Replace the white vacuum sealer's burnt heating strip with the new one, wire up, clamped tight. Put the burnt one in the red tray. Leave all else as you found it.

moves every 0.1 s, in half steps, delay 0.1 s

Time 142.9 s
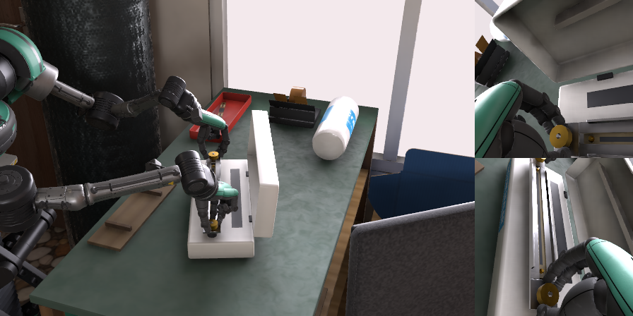C530 R486688501500600500548500588022t515525625i524563626m506561625r490541566l479539560e396641456 L484687580500600500410500457022t515476624i524437626m506440626r490460566l479461559e403675620

R496498502500596500500t502510498m500497499r500500497l500500497 L498498501498596501500t501483496i498510497m499507497r500500497
R498498501502596499500t503511497i499493498m500495498r500500497 L499498503497596499500t501485496i498512496r500500497l501500497
R498498501500598500500t504512497i499492498m500494498r500500497l501501498 L499498503497598499500r500500497
R498498501499602498500t504515496i499491497m500493497r500500497l501501498 L499496503497602499500r500500497l501499498
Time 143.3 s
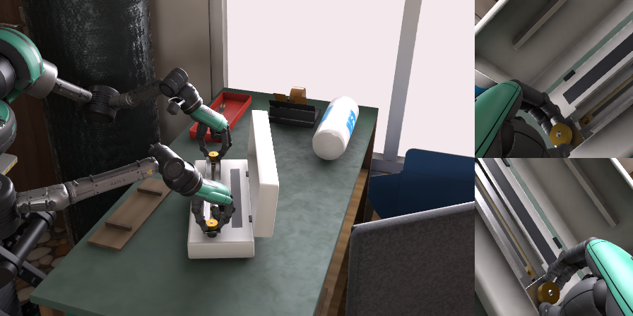C530 R485688500499600500591501541020t513528624i524563625m506562625r490541562l479540557e391638447 L484688579499600500402499520018t515472624i524436626m506441624r490460562l479460556e398674631

R499498503497606499500t504516496i498490497r500500497l500501498 L501498502498606501500r500500497l500500498
R499498503498612501500l500500498 L501498502498610501500
R499498503498614501500r500501497l500500498 L499496503498614501500r500499498l500500498
R499498503498616501500l500500498e547496593 L499498503497616499500
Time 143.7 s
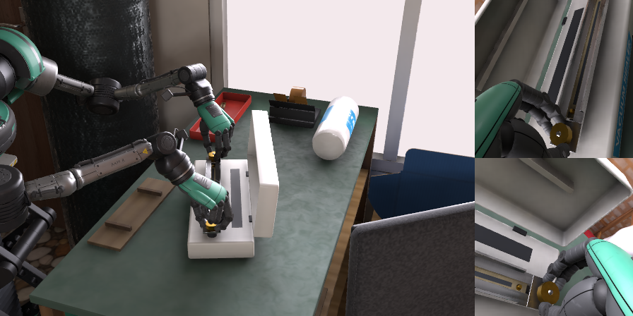C530 R485688500500600501595500469019t514528624i524563625m506562625r490541559l479541554e395637453 L484688579499600501441499581018t515472624i524436626m506441625r490460559l479460554e401669633

R498498501498616501500 L499498503499616498500
R498498501498614501500t505517495r499501499l500501499 L499498503500614500500t500487497i497514496r499499499l500499499
R497498503496584502500 L499496503501582502500
L500496504501540502500
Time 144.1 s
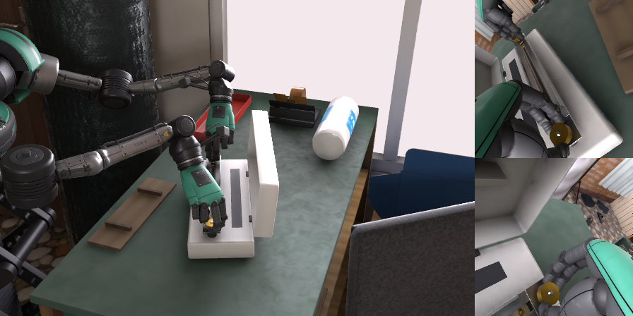C530 R485688500501600501544501410019t514528624i523562625m506561624r490542557l478541552e403637473 L484688579501600500517500599018t515471624i524436626m505440625r490459557l479460552e413657621

R497498503499510503500 L499496507500510500500r500499499l500499499
hold
R499498503t504516495r500501499l500500499
Rt503510497i499493498m500496498 Lt501489497i499513496r500499499
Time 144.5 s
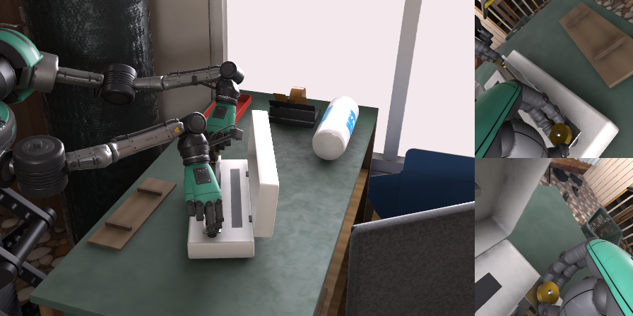C530 R485688500500600500528500404019t515528624i523563625m506561625r490542557l478542552e405637480 L484687579500600499534500594018t514471624i524436626m505440625r490458556l478458551e416653617

R499498503500502500500t502505499i500497499m500498499 Lt500495499i499506499m500503499
R498498501500504500500t500500501i500501500m500501500r500499501l500500501 L499498507503504501500t500501500i499500500m500499500r500501500
R499496503500504500500t500499500 Lt500501500i499499500r500501501
R499496503500504500500t500499500i500501500m500502500 L500498504500504500500t500502500i500499499m500499499
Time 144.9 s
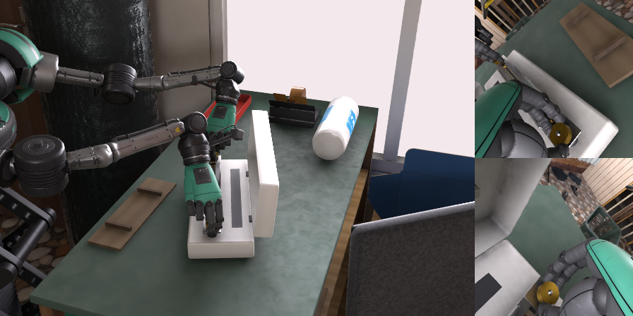C530 R485688500500600500527500404022t514527624i524564626m506562625r490543556l478542551e405637480 L484687579500600500535500594020t514471624i524434627m505438626r490458556l478458551e416653616

R499498503500506500500t500498500i500502500m500502500 L499498503500506500500t500503500i500499499m500499499
R498498501t500496500i500504500m500503500 Lt500505500i500498499m500498499
R500498500500474500500t501495500i500507500m500507500r500500503l501498503 L497496503503474501500t500506500i499495499m500491500r500500503l500502504
R499498498500430500500t501497500i500505500m500507500r500499504l501499503e482494414 L497498503503430501500t501504500i500495499m501490500r500501504l500501503
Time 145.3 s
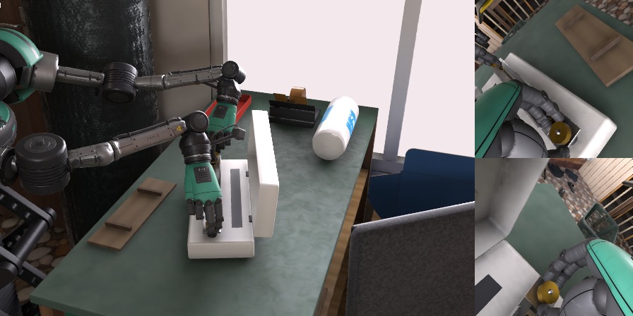C530 R485688501500600500524500403027t514524625i524567626m506565625r490542557l478542552e405637482 L484687579500600500538500593027t514475624i524431626m505435625r490458556l478458551e417652615

R499498498500400500500l501498503 L496498502500398500500i500498500m501494500r500501507l501502506
R497498499502386499500r500498504l501498503 L497496499500386500500m501499500l501500503
R500500500503382501500l501498503e456498397 L498498501500382500500m500502500r500500504l500500503
R502500499503380501500r500499503l500500502 L498500501500382500500i500501500r500500502l500500502
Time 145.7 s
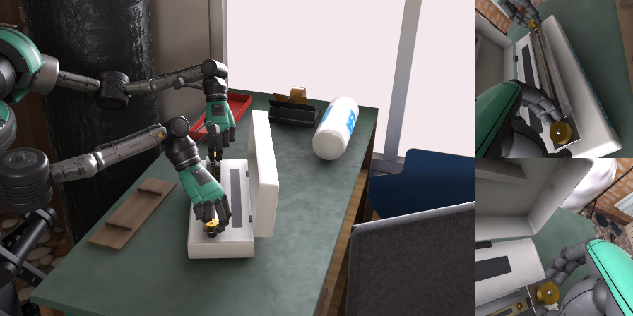C530 R485687501500600500582500442036t515521625i524572626m506572625r490540562l479538556e398637458 L484687580499600501467499595036t515478624i523427625m506427625r490459564l479460557e404666632

R502498499502386499500r500500502l500500501 L497500499499386498500r500500502
R500500500502392499500r500500502l500501501e467504451 L498498496499394498500
R502498499502398499500 L498498496499400498500l501500501
R502498499504402498500r500501501l500501501e492506490 L499500498498402501500
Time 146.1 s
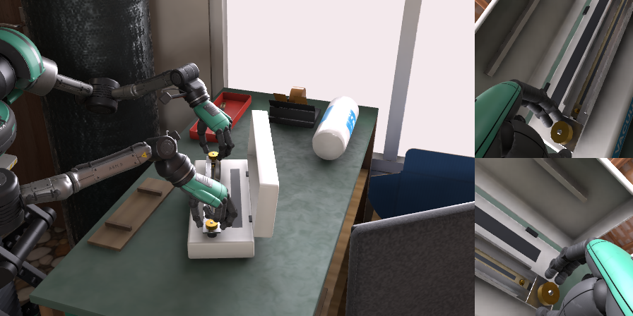C530 R485687501499600499600501508036t515521625i524572626m506572625r490539565l479538558e392637449 L484687580500600501414500552035t515479624i523428625m506428625r490460566l478460558e398671636

R502498499504404498500t500501500i500498500 L499500498501404502500t500501500i500501500
R502498499502404499500t500506500i500494500m500495500 L499500498501404502500t500496500i500505500m500504500
R502502499502402499500i500494500 L499502498501402502500i500505500
R501502502502414499500t500505500i500494500m500495500 L499502498501412502500i500505500m500505500
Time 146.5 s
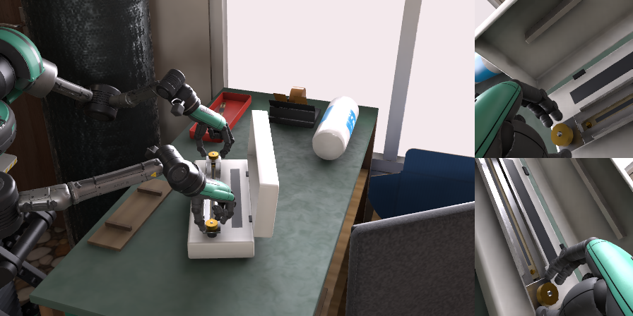C530 R485687500500600499572501569032t515523625i524569626m506571625r490540566l478539559e393640450 L483687580500600499401500486034t515478624i523429625m506429625r490459566l479460559e400674629

R499502503502450499500i500494500m500495500 L499502498503450501500t500497500i500505500m500505500
R499500503t500500499i500494500 Lt500497500i500505500m500505500
R498498501500500500500i500498499m500495500 L498500501501502502500t500500501i500505500m500505500
R500498500500504500500m500495500 L500500500501506502500t500502500m500505500
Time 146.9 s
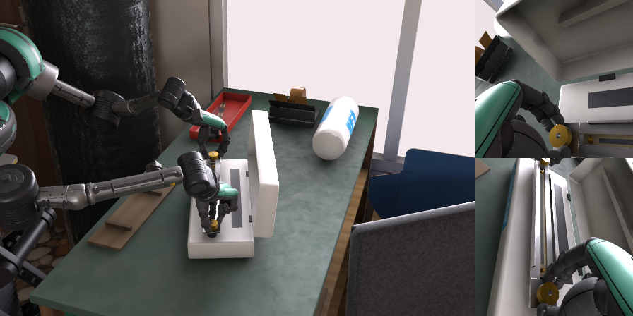C530 R485688501500600500540500592023t515526625i524563626m506564625r490540566l478539559e398641459 L484688579501600500414500449023t515475624i524436626m506436625r490459566l479460559e404674620

R500500500500506500500t500501500m500495500 L500500500i500501499m500505500
R499500498498518501500t500505499i499496499m500499499 L499500498500516500500m500505500
R499500498498548501500t501513497i499493498m500497497r500500498l501500498e475494454 L497498499500546500500t500496499i500503499m500500499
R497500499498578501500t502516496i499492498m500496497r500500497 L496498502500576500500t501490498i499507499m500503498r500500498l500500499
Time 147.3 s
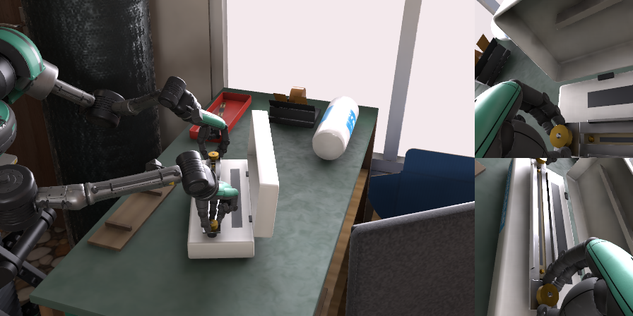C530 R485688501500600500546500589022t515525624i524562625m506561626r490540566l478539559e397641458 L484688580500600500411500454022t515476624i524437625m506441626r490459566l479460559e403674621

R497498499499592498500m499495498r500500497l501501497 L498498501500590500500t501484497i499509498m500505497r500500497l500500497
R498498501499594498500t503515497i498491498m499494498r500500497 L498498501498590501500t501485497i498512497m500507497r500500497
R496500502500596500500t504516496i498490497m499492497r500500497l500500498e491500489 L499498503498592501500t501484496i498513496m500508496r500500497l501500498
R498500501500602500500t504518495i498489497r500500497l500500498e505516511 L499498503498598501500t501483495i497514495m500509496r500500497l501499498
